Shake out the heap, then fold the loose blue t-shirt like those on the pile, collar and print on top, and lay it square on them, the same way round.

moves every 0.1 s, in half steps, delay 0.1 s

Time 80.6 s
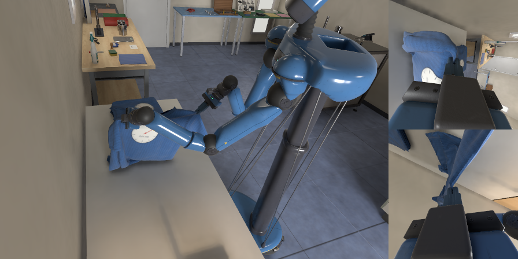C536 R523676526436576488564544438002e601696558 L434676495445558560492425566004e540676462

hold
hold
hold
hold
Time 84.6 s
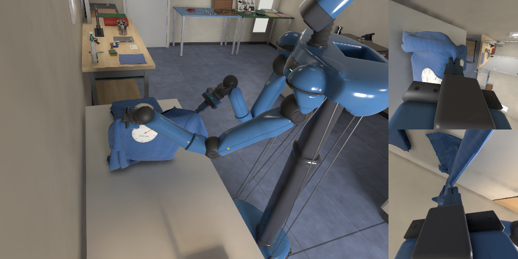C536 R523676526436576488564544438002e606697544 L434676495445558560492425566004e541670451

R494500522 L494500522 B495510500
R495498519 L492498518 B495509500
R496498517 L493498516 B496508500
R497498514 L496500512 B496506500
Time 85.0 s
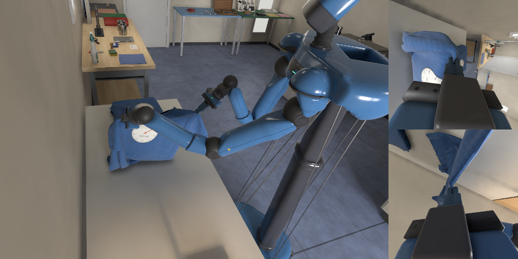C536 R523676526436576488564544438002e607697540 L434676495445558560492425566004e541668448

R498498512 L497498510 B497505500
R501500508 L499498507 B498503500
R502500504 L498500505
hold
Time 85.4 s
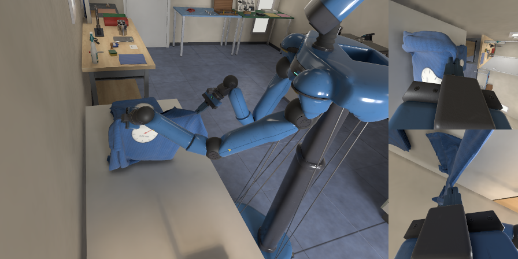C536 R524676526436576488564545438002e608697539 L435676495445558560492425566004e542668447

R500498504 B500501500
R500498504 L499498503 B499502500
R500498504 L498498505 B499503500
R500498506 L498498505 B498504500
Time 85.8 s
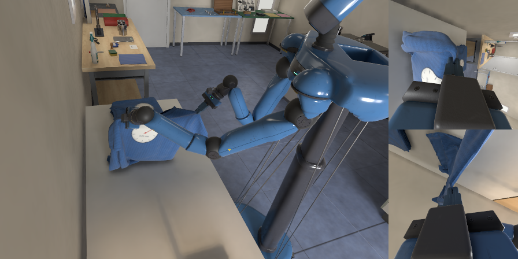C536 R523676526436576488564544438002e608697538 L434676496445558560492425566004e542667447

R499498509 L499498507 B498504500
R499498509 L497498510 B497505500
R498500512 L496498512 B497505500
R497500514 L495498513 B497506499
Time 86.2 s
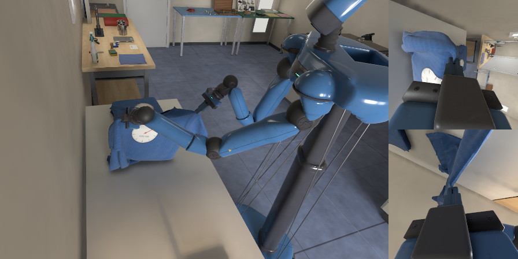C536 R523676526436576488564544438002e608697537 L434676495445558560492425566004e542666446

R497498514 L495498513 B497506500
R497498514 L495500513 B496507500
R496500517 L495500515 B496508500
R497500519 L496498517 B496509500
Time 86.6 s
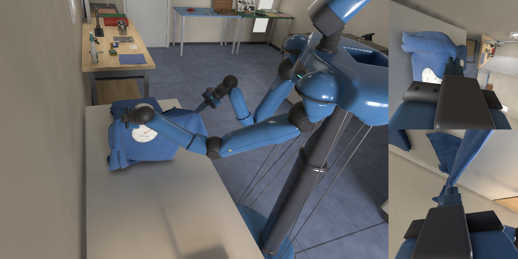C536 R523676526436576488564544438002e608696535 L434677496445558560492425566004e542665445

R497498519 L494498517 B495509500
R497498519 L492498518 B495509500
R497500519 L495498519 B495509500
R495500519 L495500519 B495509500
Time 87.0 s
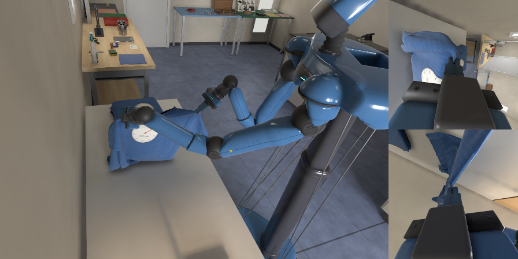C536 R523676526436576488564544438002e609696532 L434676495445558560492425566004e542663442

R495498519 L493498520 B495509499
R496498521 L492498518 B495509499
R496498521 L492500518 B495509500
R495498519 L492500518 B496509500
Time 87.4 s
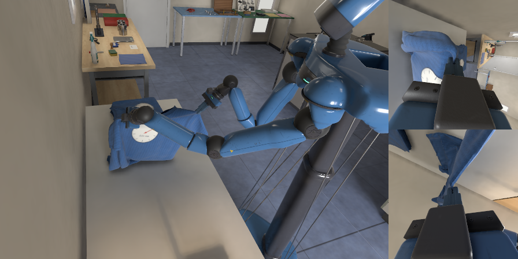C536 R524676527436576488564544437002e609696529 L434677496445558560492425566004e542660441

R495500519 L495496519 B496509500
R495500519 L495498519 B495509500
R496498517 L494500517 B495508500
R498498516 L495498515 B496508500
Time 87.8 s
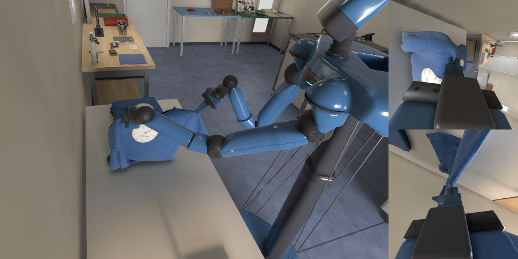C536 R523676526436576488564544438002e609695527 L434677496445558560492425566004e542658439

R499500518 L495498515 B496508500
R496500517 L495500515 B496507500
R497498514 L495500513 B497506500
R498498512 L495498513 B497506500
